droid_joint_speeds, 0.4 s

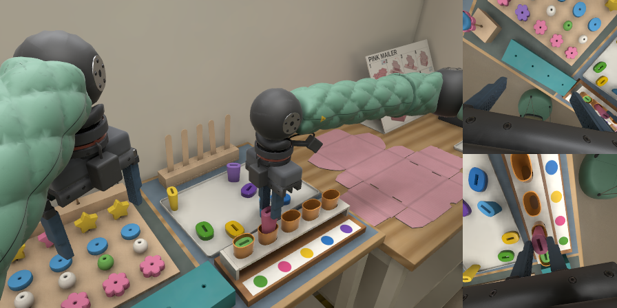R joints 77 44 -76 110 -98 98 -1, 735 -159 140, -1 0 -100, -91 41 0, 25. L joints 93 34 -83 90 92 -99 56, 858 125 273, 0 0 -100, 0 -100 0, 110. Torso joints 691. Camera 519 324 601, 45 -71 -54, -85 -53 -1

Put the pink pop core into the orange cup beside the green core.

[-0.09, 0.00, -0.05, -0.01, -0.11, -0.09, -0.02, 0.83, 0.00, 0.00, 0.00, 0.00, 0.00, 0.00, 0.00, 0.00, 0.000]
